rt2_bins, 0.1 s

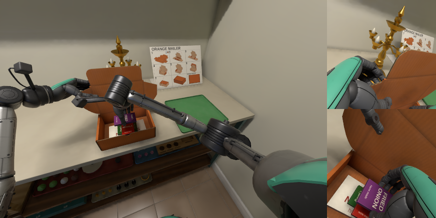R 525 4 929, 0 0 -100, 100 1 0, 50, tips 15 15 124, 21 79 126, 4 79 125, -12 79 121, -27 76 109. L 619 93 1012, -1 -87 -50, -99 7 -10, 31, tips 15 -24 124, 21 -70 125, 4 -70 125, -12 -71 122, -28 -73 109. Base. Head -19 33. Camera 147 -29 1287, 70 -28 -66, -33 -94 5

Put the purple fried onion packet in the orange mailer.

0 129 128 117 128 128 128 163 128 128 128 128 128 128 128 128 128 128 128 128 128 128 128 128 128 128 128 128 128 173 128 128 128 128 128 128 128 128 128 128 128 128 128 128 128 128 128 128 128 128
